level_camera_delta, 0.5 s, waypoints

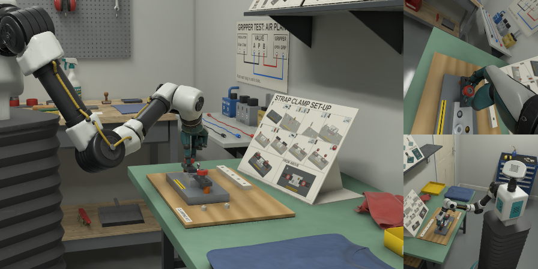R -37 389 1589, 0 100 0, 13 0 99, 24, tips 15 27 124, 24 65 126, 6 66 125, -10 40 59, -21 39 53. Base. Camera 481, 0 19 98, 100 0 0

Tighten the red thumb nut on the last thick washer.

R500500500500622500485t502519495i498488496m500490497r499501497l500501499 B500500500
